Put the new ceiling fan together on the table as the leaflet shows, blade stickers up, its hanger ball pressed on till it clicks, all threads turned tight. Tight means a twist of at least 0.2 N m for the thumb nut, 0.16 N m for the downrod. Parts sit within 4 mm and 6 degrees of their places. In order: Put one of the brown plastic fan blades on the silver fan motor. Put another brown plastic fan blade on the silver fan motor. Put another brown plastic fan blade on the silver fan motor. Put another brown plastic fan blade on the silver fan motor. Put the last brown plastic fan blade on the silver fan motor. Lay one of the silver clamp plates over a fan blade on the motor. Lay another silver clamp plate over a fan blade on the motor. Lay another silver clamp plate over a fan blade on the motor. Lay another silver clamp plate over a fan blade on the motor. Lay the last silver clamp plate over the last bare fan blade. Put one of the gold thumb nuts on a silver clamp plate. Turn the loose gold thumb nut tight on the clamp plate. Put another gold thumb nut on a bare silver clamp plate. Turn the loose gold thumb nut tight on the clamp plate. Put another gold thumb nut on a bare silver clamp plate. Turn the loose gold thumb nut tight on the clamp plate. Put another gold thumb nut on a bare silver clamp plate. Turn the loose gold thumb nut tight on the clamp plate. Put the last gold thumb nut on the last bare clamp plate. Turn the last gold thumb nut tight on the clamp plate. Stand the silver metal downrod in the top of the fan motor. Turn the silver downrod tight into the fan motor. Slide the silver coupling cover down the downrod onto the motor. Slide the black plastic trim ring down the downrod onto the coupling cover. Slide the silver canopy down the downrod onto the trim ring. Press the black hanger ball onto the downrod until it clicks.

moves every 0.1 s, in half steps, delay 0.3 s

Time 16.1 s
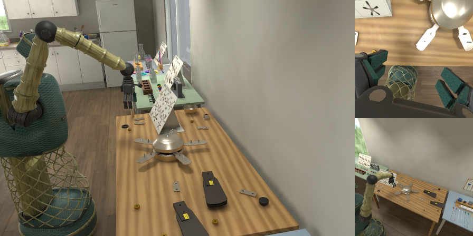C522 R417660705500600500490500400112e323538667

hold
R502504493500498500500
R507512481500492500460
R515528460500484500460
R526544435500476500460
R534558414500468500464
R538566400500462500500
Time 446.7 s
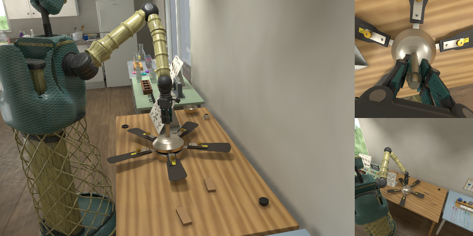C522 R475674672500600500456500410023e454524746

hold
R498500501500526500500
R498500501500552500500
R498500501500558500500
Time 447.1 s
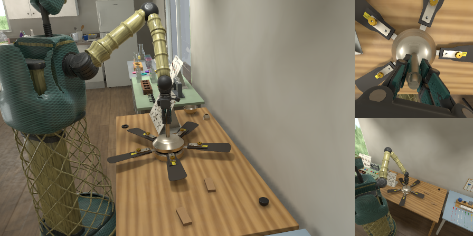C522 R475674672500600500490500401023e454523745

R498500501500552500500
R498498501500542500500
R498498501500534500500
R498500501500526500500
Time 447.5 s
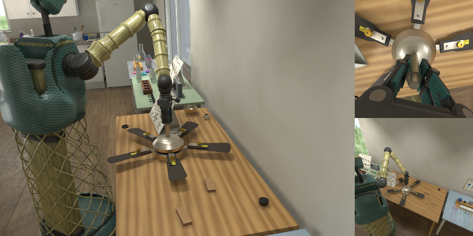C522 R475674672500600500462500407023e454524747

R498500501500518500500
R498500501500514500500
R498498501500512500500
hold
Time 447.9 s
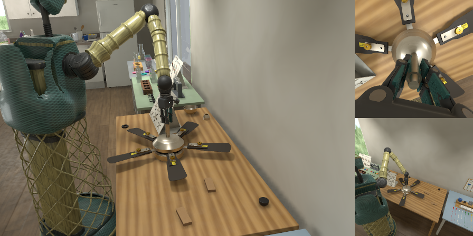C522 R475674672500600500440500420023e454525748

hold
hold
hold
hold
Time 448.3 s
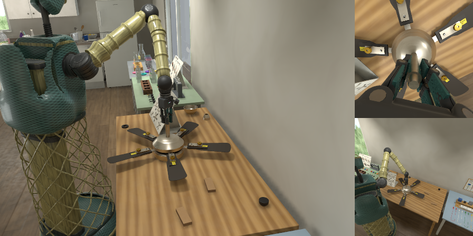C522 R475674672500600500435500424023e454525748

hold
hold
R498498501500502500525
hold
hold
R498498501
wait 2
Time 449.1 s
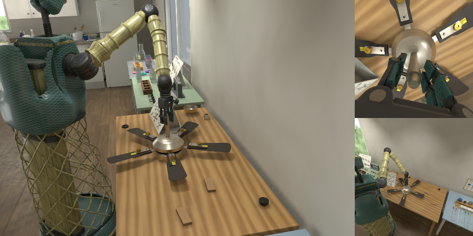C522 R475674672500600500435500424048e454525748

R498484501e492486496
R500464500
R500434500
R502412506500498500500
R512424530500490500500
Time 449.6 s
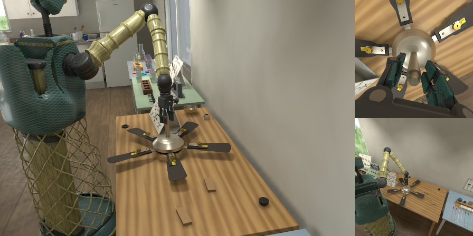C522 R475671672500600500435500424048e453524748

R527452559500480500530e441480546
R547486588501470502500e452498549
R557510608501464502500e462514552
R559530614500460500500e474526550
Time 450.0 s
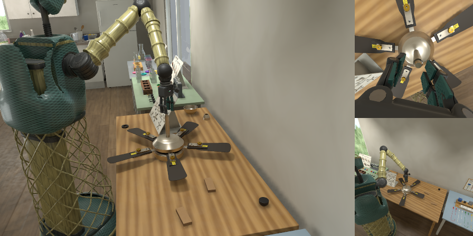C522 R477656676501600500439500421048e442516754

R557542614500460500500e486532542
R556550612502462499500e494538535
R558552612502462499500e498540532
R558552610501462497500
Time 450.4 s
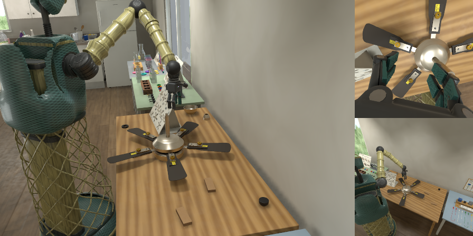C522 R489659699500600500462499407078e433519766

R556552612501462497500
R554552611502462499500e507548527
R556552610502462499500e509548522
R557550608503462497500e509552522
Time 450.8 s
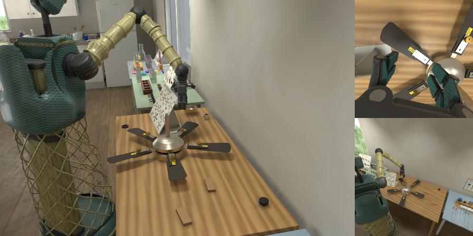C522 R502670723500600499490499401078e432528774

R558552610503460497500e509560522
R556552610502462499500e512562519
R556552610502462499500e516566516
R558550610501462497500e517568514
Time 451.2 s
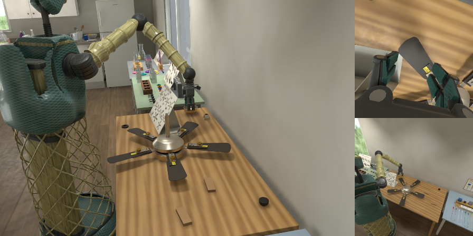C522 R514682746500600500519500402078e433540781

R559552607501462497500e518574511
R558552610504462499500e523578505
R558552610504462499500e523582501
R558550605501462497500e524586497
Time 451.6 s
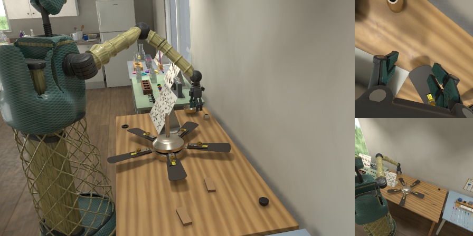C522 R526693770499600499546500411078e435555785

R556548604501464497500e529592491
R547542590504468499500e529584485
R539534571504474499500e528572481
R526522548503482497500e520548485
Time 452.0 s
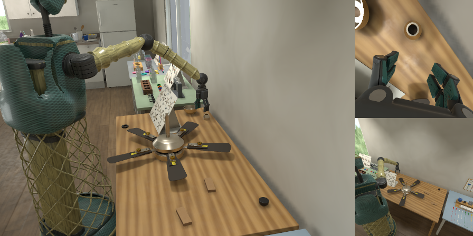C522 R538704794499600499569500428078e440574786

R515512529501490497500
R508504512
hold
hold
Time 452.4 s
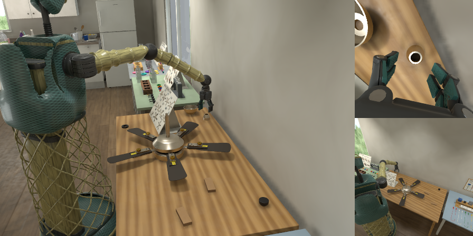C522 R546711808499600500580500440078e446590783

R497500499502500499500
hold
R500498500
R500500500
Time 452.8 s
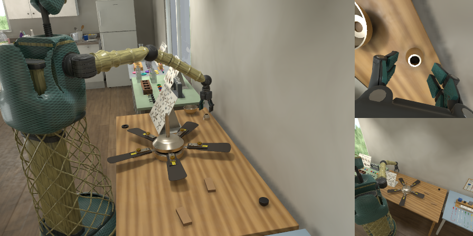C522 R546711809500600500581500441078e446593782

R500508500
R501520502
R503538501
R503554503500498500500
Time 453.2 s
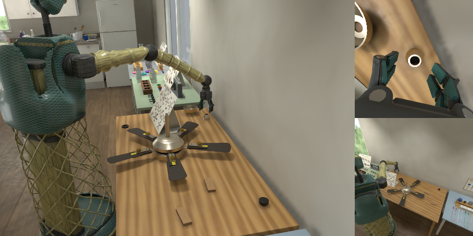C522 R546712809500600500581501441078e446592782

R503558501
R503550501
R500536500
R498524501
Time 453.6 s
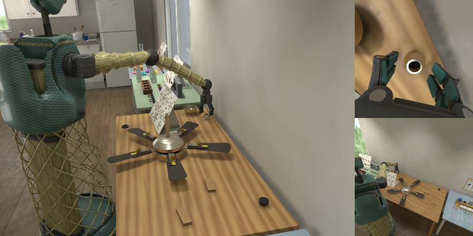C522 R547721810499600500581501442078e448600780

hold
R500502500
R500498500
R499498498499500498469
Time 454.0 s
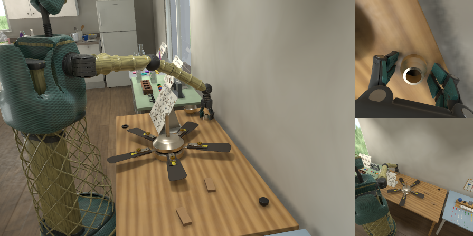C522 R547729810499600500581501442078e449609778

hold
R498498501
hold
hold
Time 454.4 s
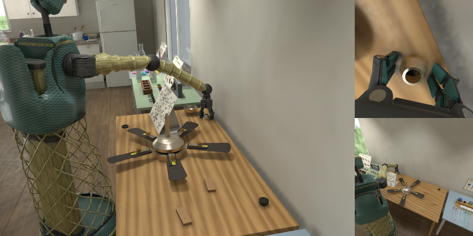C522 R547729810500600500581500442073e449609778

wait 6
R500502500
hold
hold
R498488501
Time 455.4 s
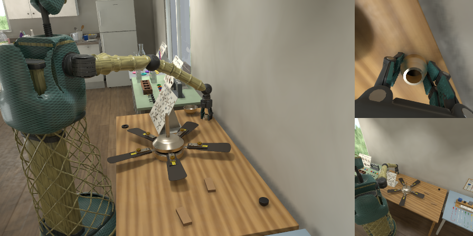C522 R547729810500600500581500442055e449609778

R496470499
R486440496500496500500e488428521
R472416490500492500500
R450398482500488500500
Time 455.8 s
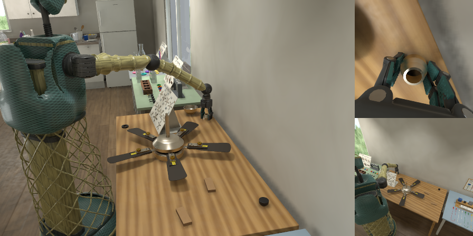C522 R547727810500600500581500442055e449608778

R433396475498484501500
R428394470496482501500e441366531
R427394468497482503500e447374519
R427394468499480503500e443378512
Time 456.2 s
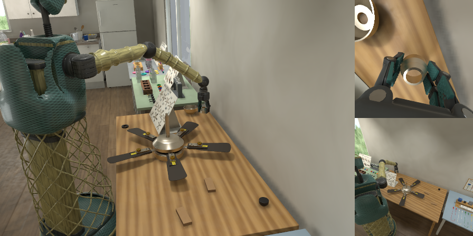C522 R540710806501600502585500448055e443588785

R425394469499480503500e439380505
R426394471496482501500e437386499
R426394471496482501500e435392493
R426396471499480503500e431396488
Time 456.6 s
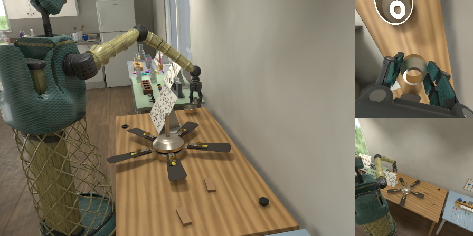C522 R524688800501600501592500460055e431559790

R423402468499480503500e430400484
R408424462499476503500e429406481
R394446458498472501500e430412476
R385470454498470501500e435422472
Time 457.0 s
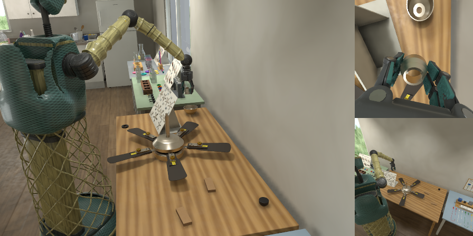C522 R508666793501600501596499474055e417534788

R382486451499470503500e442430470
R382506451499470503500e457440470
R387522454499470503500e475452468
R401554460499474503500e509476474
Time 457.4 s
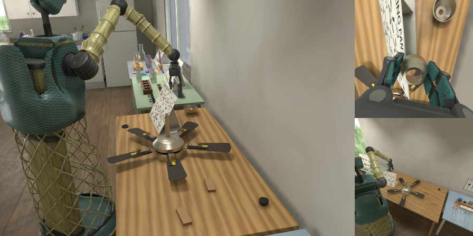C522 R486656784501600501600499494055e402515783

R418584467499478503500e548502481
R433602473499482503500e582518480
R440606475500484500500e606528471
R447594479502486499500e612532463
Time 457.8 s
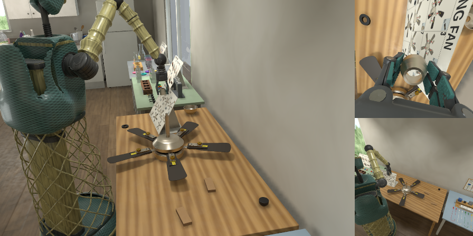C522 R463664775501600500599499514055e397505776

R452580482502488499500
R457574482501490502500
R459572482501490502500
R461572483500490500500e628566432
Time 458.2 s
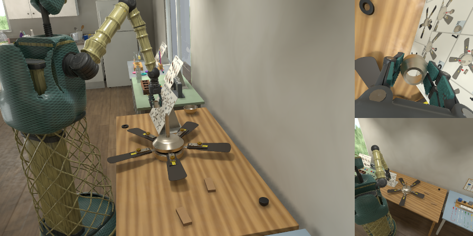C522 R451686770501600500597499526055e417510771

R459574484502490499500e614580443
R452588482502488499500e609604453
R450596482502488499500e605622454
R464588484500492500500e585616458
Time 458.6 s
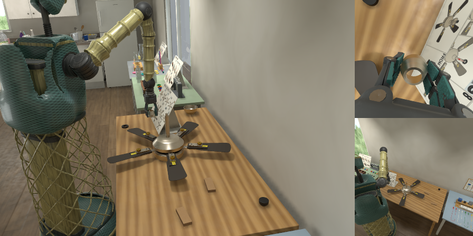C522 R442702766500600500594500533055e443522758

R477572488501494502500e558598471
R486550494e533566485
R491528499e518538492
R496512501e509518495
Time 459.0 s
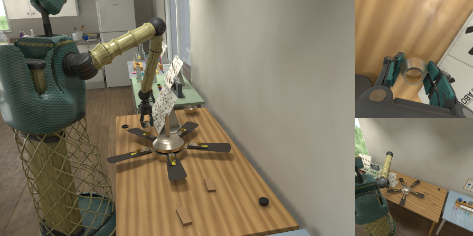C522 R433721762500600499592500540055e463546751

Re503506497
R499500498
hold
hold
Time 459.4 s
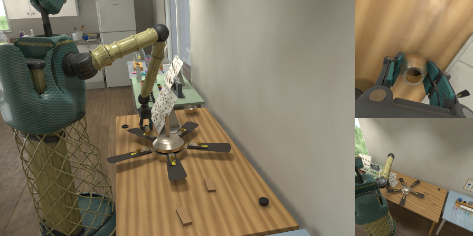C522 R432727762500600500591500541055e468556749

R500502500
R500504500
R500506500
R498508501
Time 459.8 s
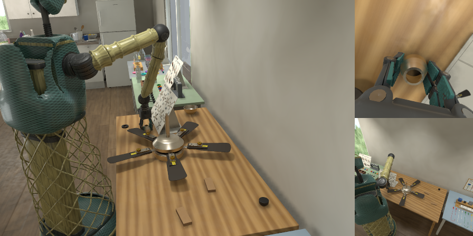C522 R432727762500600500591500541055e469556748

R497508499
R498498501
hold
R500500500
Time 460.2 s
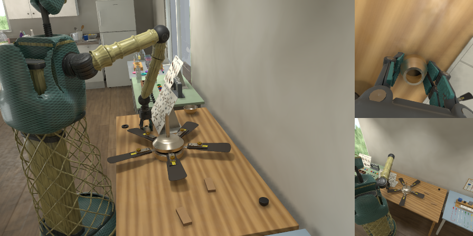C522 R432729762500600500591500541055e469557749

hold
hold
hold
R500498500500500500522
R500500500
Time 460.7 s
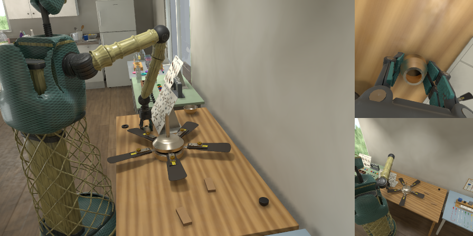C522 R432729762500600500591500541055e469557748

hold
hold
hold
hold
R498484501
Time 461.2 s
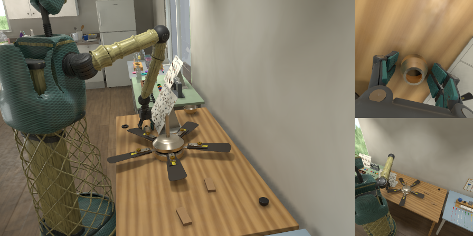C522 R432729762500600500591500541077e469557748

R498468501
R497446499499504498500
R500432500497514499500
R498446501493538498500e464438518
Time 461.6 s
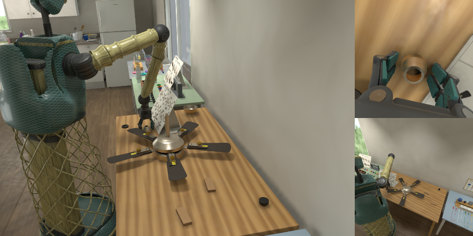C522 R432727762500600500591500541078e469556748

R498474501487564498500e464464532
R498492501483578499500e468482537
R498496501484582501500e466486540
R497496499484580503500e480492523
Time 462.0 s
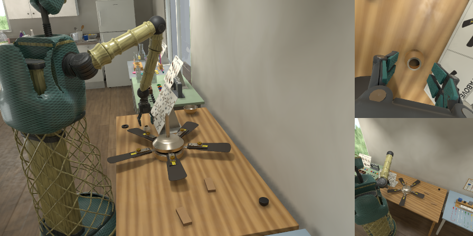C522 R432715762501600497598500522077e464543748

R497496499485574505500
R497498499485576507500e548518441
R497498499488580510500
R499498496490584514500e569534399
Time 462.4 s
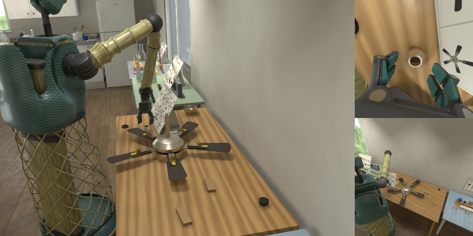C522 R431714762494599486593500463077e459540754

R497498499490584514500e564534398
R494496502492584515500
R496496501497584516500
R498496501499584517500e543530396
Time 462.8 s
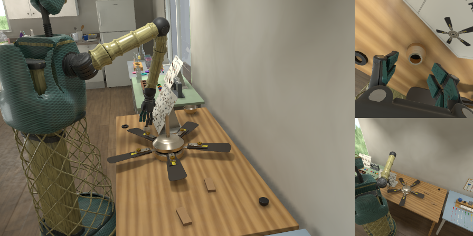C522 R431714761477596486555500416077e470545739

R498496501502582518500
R498496501505582517500
R499496503507584515500
R497496503509584514500
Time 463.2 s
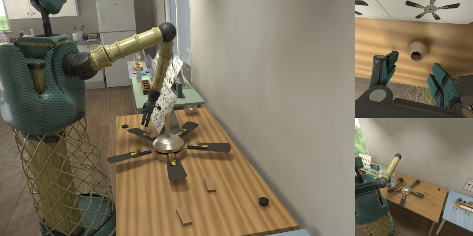C522 R430713762462592502494500400077e480551719

R497496503511584513500
R501496502514582512500
R503496501516584510500e512540433
R501496502517584507500
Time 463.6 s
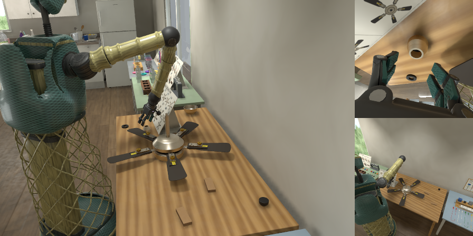C522 R430712763462587532436500423077e485555700

R499494503518584505500
R501496502517582501500e513578460
R502496499516578499500e510566518
R502496499516576497500e504552585
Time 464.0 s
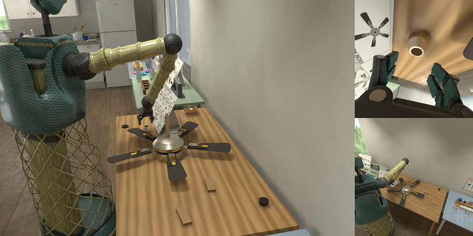C522 R431712763485580558403500476078e488563686

R499496503515574493500e499546630
R497496503514570491500e492564626
R496494501514570491500e489584598
R499496498513570489500
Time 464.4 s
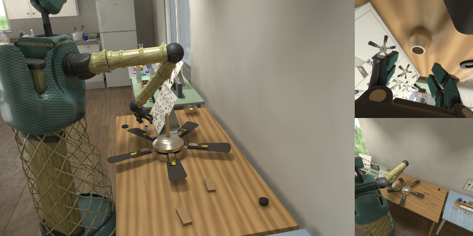C522 R432711763523573564406500534078e490577689

R499496498511572488500
R497496499508578487500e475602573
R496496499506572486500
R496496499504560486500
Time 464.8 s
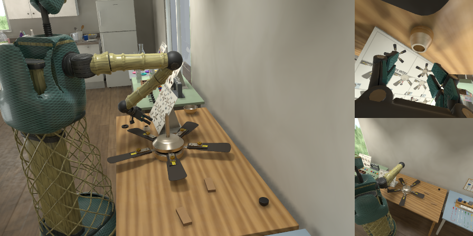C522 R432710762558565549436500577077e488592710

R496496499503542489500
R496498501502526493500
R497500503501512496500
hold
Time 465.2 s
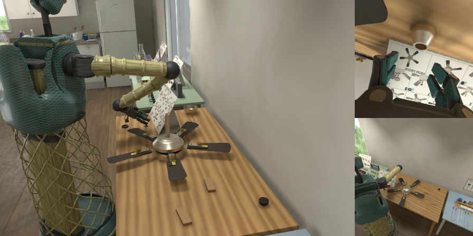C522 R432709762580558516480500598077e484610721

hold
hold
R500508500
R501520502500502500500
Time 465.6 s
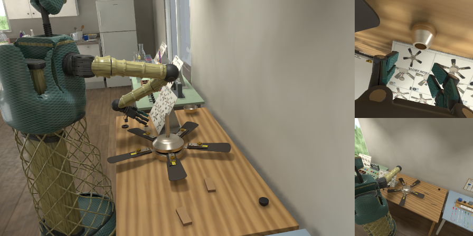C522 R432709762583556510488500599078e482615724

R501538502
R501550502501500502500
R501554502
R501548502
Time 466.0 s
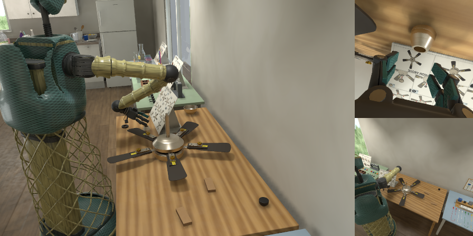C522 R432712762583556509489500599078e481616725

R498536501
R498522501
R500512500
hold
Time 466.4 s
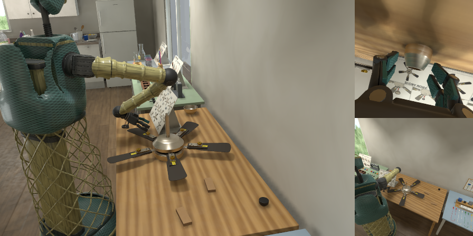C522 R432723762582556509489500599078e479622727

hold
R500498500500500500470
hold
hold
hold
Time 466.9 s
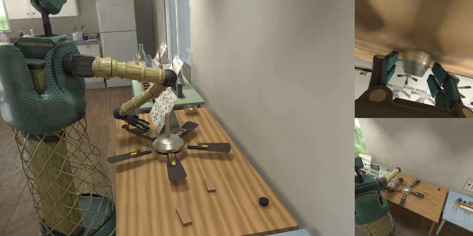C522 R432726762582556509489500599078e479624727

R498500501
hold
hold
hold
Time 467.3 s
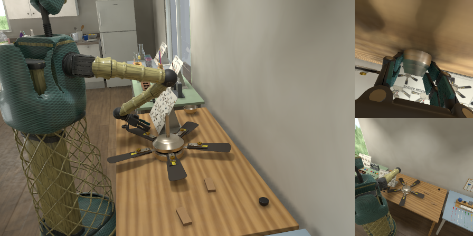C522 R432725762582556509489500599056e479624727

R499486498
R501468496500496500500
R506444486500482500500
R512430471500466500500e529424459
R520436462502456499500e532414442
R523448461501450497500e532410429
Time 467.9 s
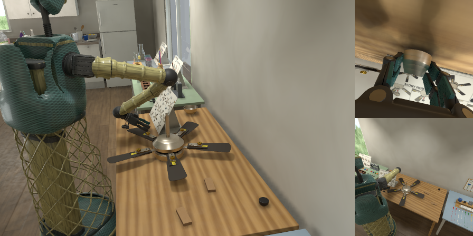C522 R433722762582556510488500599056e480622726

R526456462499448498500e526410416
R526466471499458498500e522418417
R528474481500472500500e514438418
R527480487500478500500
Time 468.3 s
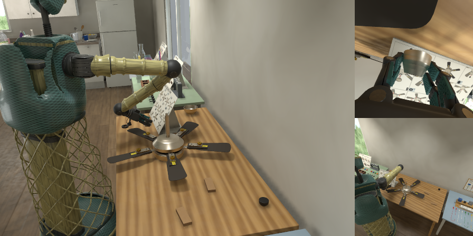C522 R436709755575556536458499591056e486604714

R528482489499478498500e508454405
R528480489499478498500e504450406
R526480488500480500500e499444425
R526482490500480500500e495436458
